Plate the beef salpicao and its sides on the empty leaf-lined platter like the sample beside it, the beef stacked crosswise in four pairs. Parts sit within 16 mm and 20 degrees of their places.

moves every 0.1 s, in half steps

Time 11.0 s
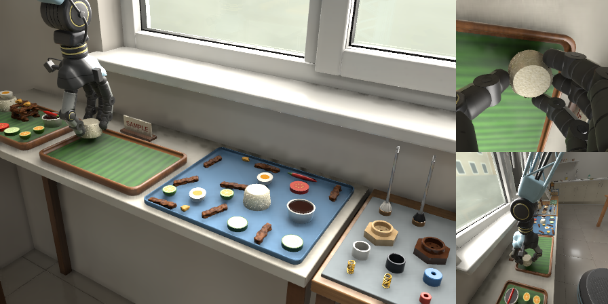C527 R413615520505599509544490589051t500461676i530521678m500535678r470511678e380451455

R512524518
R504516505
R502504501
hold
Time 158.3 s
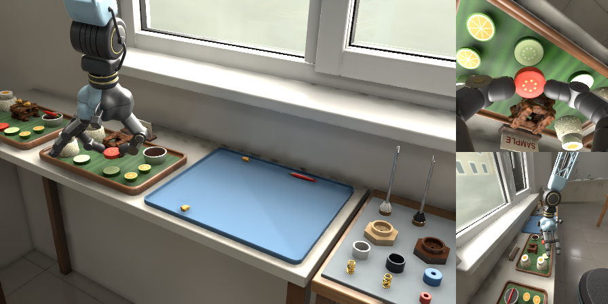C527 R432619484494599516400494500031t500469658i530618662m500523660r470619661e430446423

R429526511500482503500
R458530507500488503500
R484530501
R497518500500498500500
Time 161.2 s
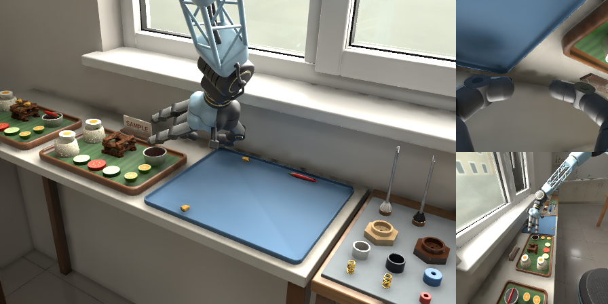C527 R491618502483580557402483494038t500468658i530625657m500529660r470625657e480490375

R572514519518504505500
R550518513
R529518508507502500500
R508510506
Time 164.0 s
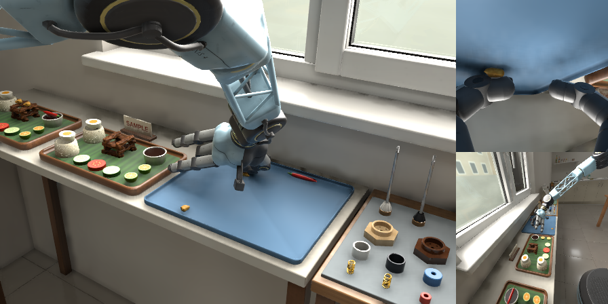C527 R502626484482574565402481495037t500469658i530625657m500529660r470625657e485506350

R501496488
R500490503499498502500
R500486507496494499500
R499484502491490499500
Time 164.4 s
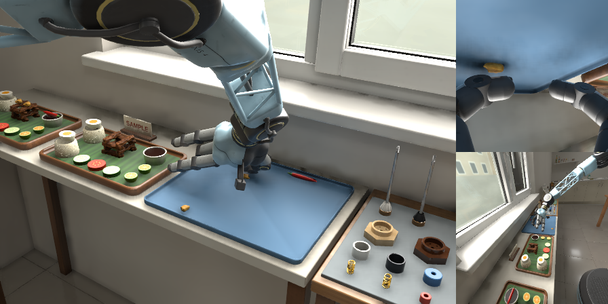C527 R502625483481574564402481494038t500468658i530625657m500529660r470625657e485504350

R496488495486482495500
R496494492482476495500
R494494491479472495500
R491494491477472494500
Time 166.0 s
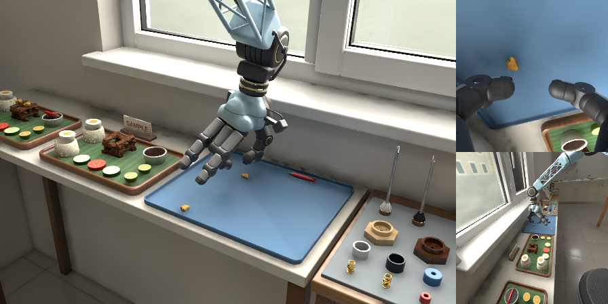C527 R507621477486599501426490433038t500468658i530625657m500529660r470625657e475486391

R511498505484474481500
R510498507487474481500
R509500504489474480500
R508500503489476480500
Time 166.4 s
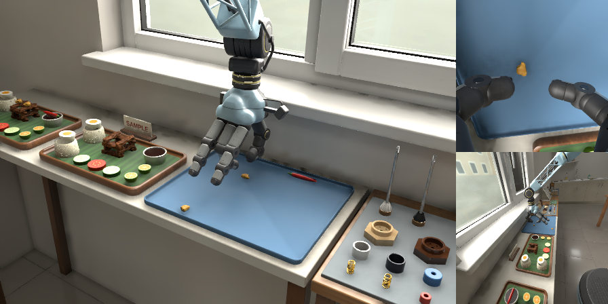C527 R510621478500600490439492421038t500468658i530625657m500529660r470625657e470483400

R505502503492482484500
R508502503494488488500
hold
R503500500498498499500
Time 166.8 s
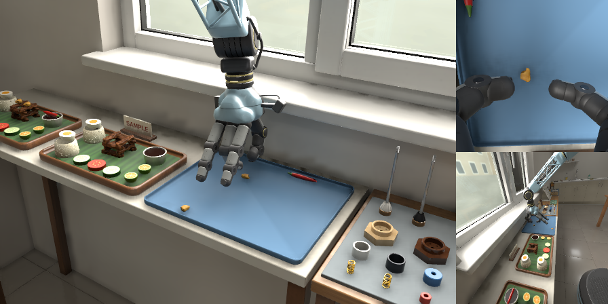C527 R511621478509599486446493416038t500468658i530625657m500529660r470625657e467481405

R500500500
hold
R499502502t500502500m500498500
R500512503t500505500m500495500
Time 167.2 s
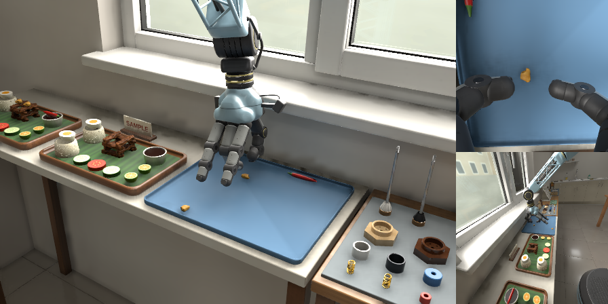C527 R511621478509599486447493416038t500468658i530625657m500529660r470625657e467481405

R502524504500502500500m500495500
R501526506t500504500m500495500
R499524504t500503500m500495500
R499518502t500503500m500495500
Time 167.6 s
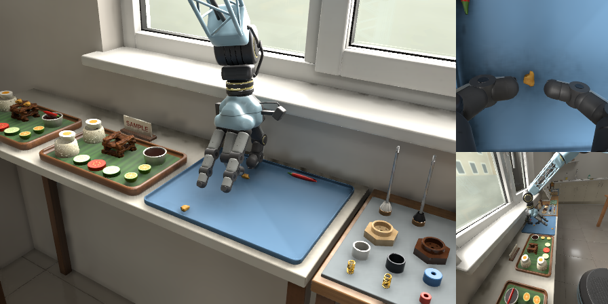C527 R512626479509599486446493416028t500473659i530625657m500524660r470625657e468485407

R500516500t500503499m500495500
R500512500t500504499m500495500
R500508500t500504499m500495500
R500504500t500504500m500495500
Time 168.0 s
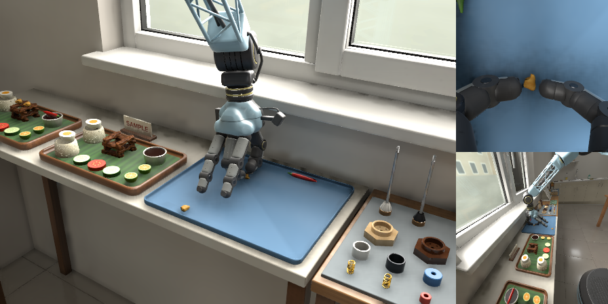C527 R512629479509599486446493416019t500476658i530625657m500518660r470625657e468487408

R500502500t500504500m500495500
Rt500504500m500495500
Rt500504500m500495500
Rt500505500m500495500
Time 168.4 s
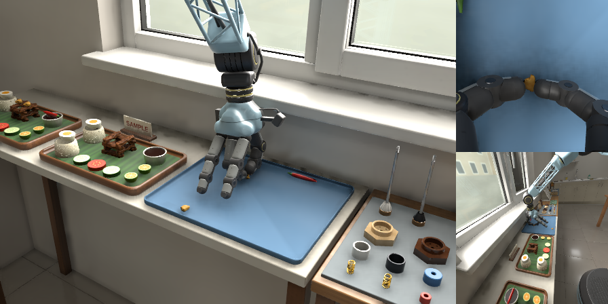C527 R512629479509599486446493416008t500481658i530625657m500512661r470625657e468487408

Rt500500499m500499499
Rt500501498i500498502m500496497r500496503
R500502500i500496504r500493506
Rt500503499i500494505m500495498r500493506
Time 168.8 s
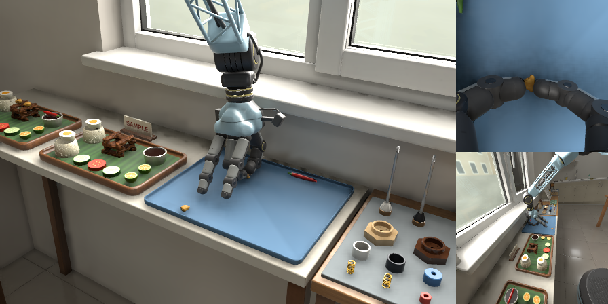C527 R512629479509599486446493416008t500481658i530623658m500511660r470622659e468487408

Rr500494505
Ri500496503r500493505
R500498500i500496503m500496498
R500496500t500502499i500496503r500497502
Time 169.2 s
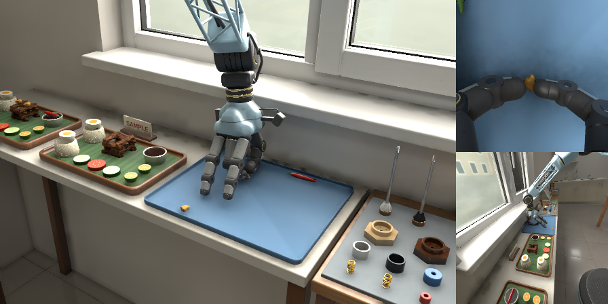C527 R512629479509599486446493416007t500481658i530618663m500512661r470615665e468487408

R500492500r500501500
R498486499i500499500r500502499
R498474496i500501499r500502498
R491464491500504500500i500502498m500497498r500502498
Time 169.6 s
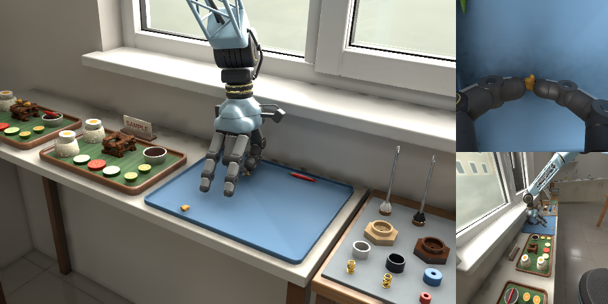C527 R512627479509599486446493416007t500481659i530614665m500511661r470615665e468484407

R476468478500514500500i500503498
R458478470500524500500
R437486485500532500500r500502499
R425488508500538500500
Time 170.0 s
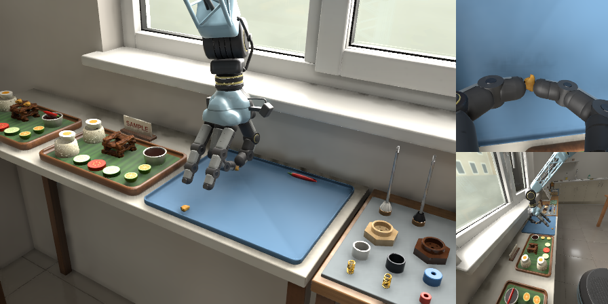C527 R503621475507599485433494426007t500481659i530618663m500512661r470617663e465475405

R420490527499540502500i500501500
R421488532499538502500
R424488535499538502500
R423488536500538500500i500501499r500501499e474486530
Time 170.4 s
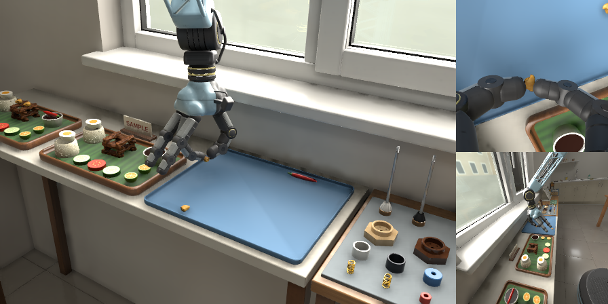C527 R487619481503599483415493448007t500481659i530619662m500512661r470618663e458470413

R425488537500538500500
R426488536499538502500
R425490537499540502500i500499500
R426490539502540501500
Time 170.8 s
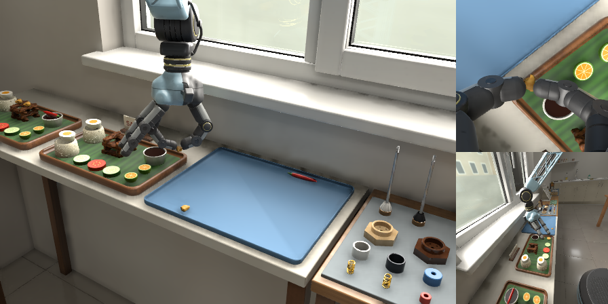C527 R471616488498598483404493474007t500481659i530619662m500512661r470619662e452467420

R425488537502538501500
R425486537500538500500
R425488537499538502500
R426490536500538503500
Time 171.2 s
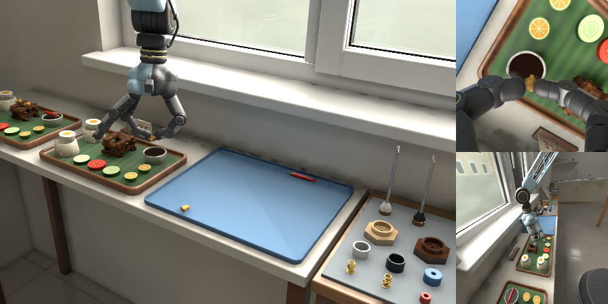C527 R454614497493599484400494503007t500481659i530618662m500512661r470619662e444464426

R426490536502538501500
R427490537500538500500
R429494538500538500500
R435498533502538501500
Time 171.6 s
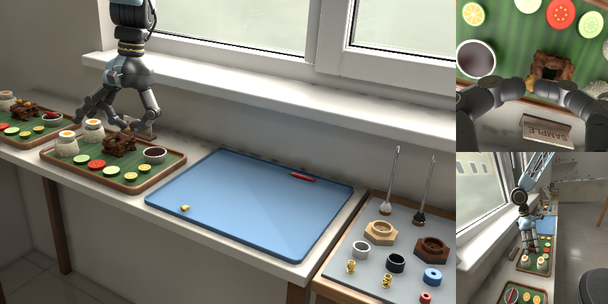C527 R439612504489599487405494531007t500481659i530618662m500512661r470619662e436461432

R445502525502536501500
R456506520500532500500
R472514512500520500500
R485518507502510501500
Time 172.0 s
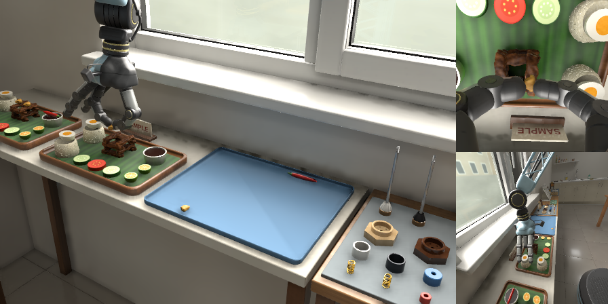C527 R430613509487599490414494551007t500481659i530618662m500512661r470619662e431461437

R497512500
hold
R500500500
hold
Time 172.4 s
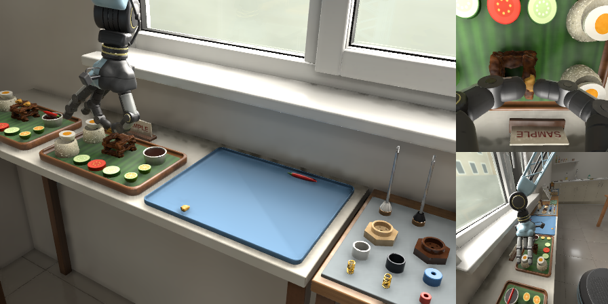C527 R429615509486599491415493553007t500481659i530618662m500512661r470619662e431461437

Rt500501499m500498499
R500506500t500501500m500499500
R501510498t500499500m500501500
R503510500
R502506501t500498500m500502500
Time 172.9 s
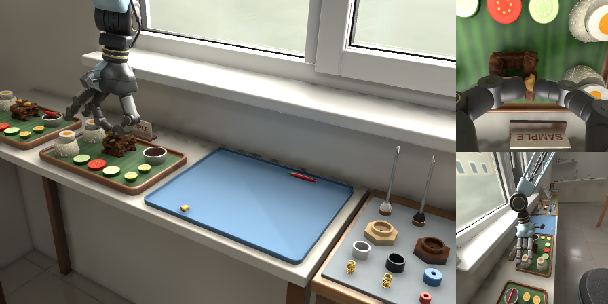C527 R429617509486599491415493553008t500481659i530618662m500512661r470619662e432463438

R500500500t500497500i500503498m500506500r500502498
R500496497t500494499i500505497m500509499r500504497
R507484490i500505496r500504496
R518474478t500497500i500503497r500503497
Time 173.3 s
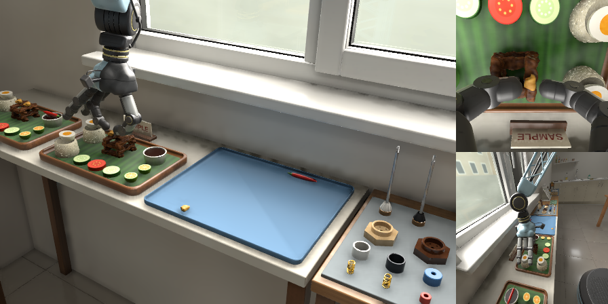C527 R429616509486599491415493552018t500477658i530622659m500518660r470622659e432462437

R537478455t500500499i500502498r500501499
R555490433502502501500t500501500r500505496
R565502419504504501500r500505496
R567508415507504500500
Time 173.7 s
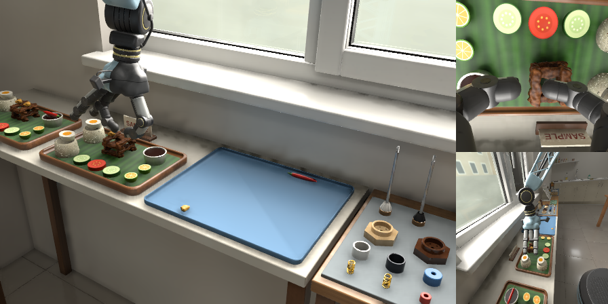C527 R438613498486599492416492553022t500476657i530625657m500521660r470623658e437456427

R566512414507506500500
R566514414507506500500
R567514415507506500500
R567514415507506500500
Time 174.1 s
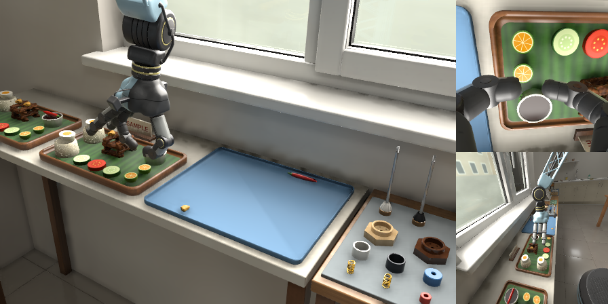C527 R452616480486599498418489556022t500476658i530625657m500521660r470623658e446454413

R567514415507506500500
R567516415508506499500
R566516417508506499500
R565516419507506500500
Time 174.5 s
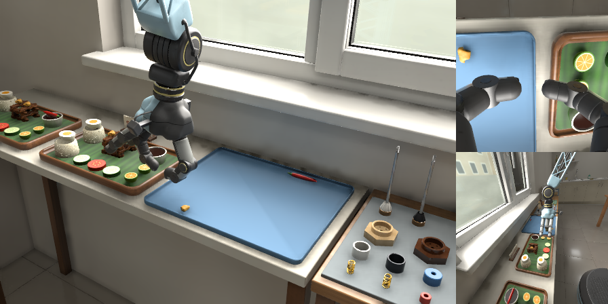C527 R468619461486599506421485559022t500476658i530625657m500521660r470623658e455454397

R559516427507504500500
R549518437506504499500r500502498
R534520455
R520520472503502500500
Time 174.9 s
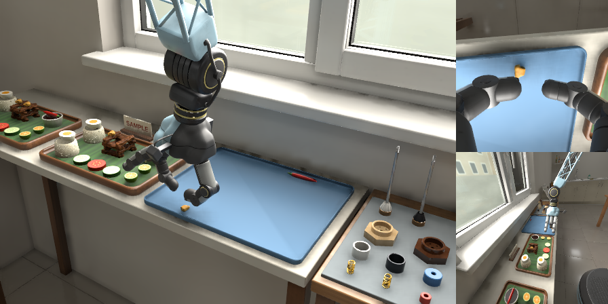C527 R479623448486599510422483560022t500476658i530625657m500521660r470623659e462456385

R509514487
R502504497500500500500
hold
hold
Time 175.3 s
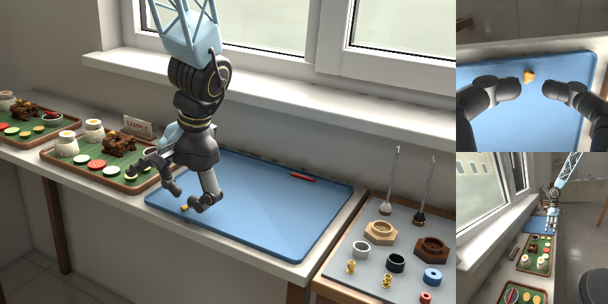C527 R480625446486598511422482561022t500476658i530625657m500521660r470623659e463458383

R500514500500506500500t500502500m500499500r500502498
R500526500500510500500t500505500m500495500
R499524502
R500512500t500504500m500495500
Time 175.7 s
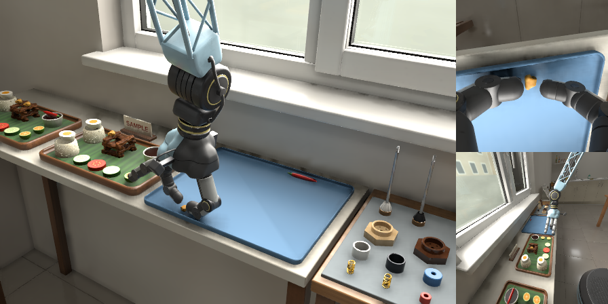C527 R480629446486598511425482564016t500479658i530625657m500518660r470622659e464460385

R500504500t500504500m500495500
Rm500495500
Rt500503500m500495500
Rt500504500m500495500
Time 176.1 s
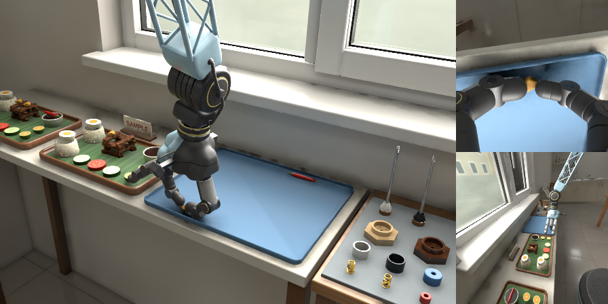C527 R480629446487598511425482564008t500482658i530625657m500514661r470622659e464461385

Rt500500499i500498502m500498498r500502498
Rt500501498i500494505m500497497r500499501
Ri500493506r500497502
Rt500502499i500492506m500496499r500497503
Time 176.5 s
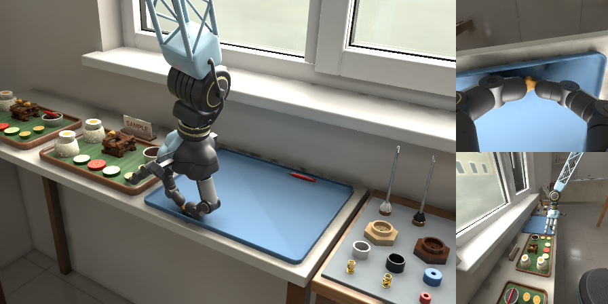C527 R480629446487598511425483564008t500482658i530620661m500513660r470620661e464461385

Ri500493506
R500498500m500497499r500496503
R500494500i500497502r500498502
R500492500i500501499
